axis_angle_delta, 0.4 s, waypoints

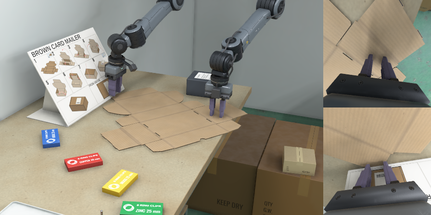R 443 -367 830, -1 -10 -100, 100 -4 0, 36. L 458 82 815, 0 -1 -100, 1 100 -1, 27. Base. Camera 1975 458 1517, -85 -34 -40, -38 93 1

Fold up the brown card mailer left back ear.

right position: -0.8 -2.3 -0.8; rotation: -0.99 -0.01 -0.11 2.5
left position: -0.7 1.1 -1.4; rotation: 0.91 0.27 0.32 0.9; gripper: 3.0
base: 0.0 0.0 0.0
